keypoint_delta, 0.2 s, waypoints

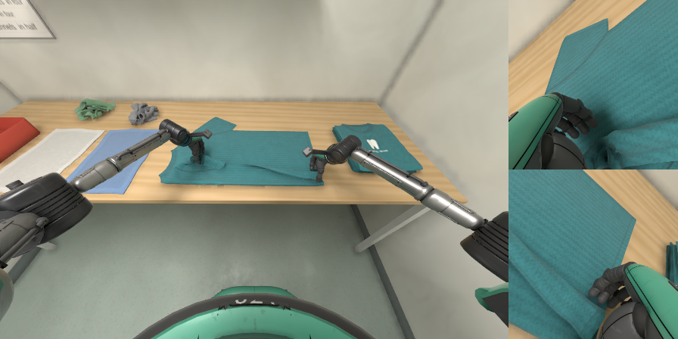R 250 534 444, 0 99 -12, 1 12 99, 56, tips 15 11 125, 21 82 125, 4 82 125, -12 82 122, -27 84 109. L -243 529 540, 1 100 -7, 0 -7 -100, 55, tips 15 -12 124, 21 -82 125, 4 -82 126, -12 -83 121, -28 -85 110. Base. Head 0 46. Camera 1371, 0 76 66, 100 0 0

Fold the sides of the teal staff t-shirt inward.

R500495495500503504500499514t500499500i500500500m500500500r500500500l500500500 L499496498501501500501499509t500501501i500501501m500500500r500500500l500500500 B500500500
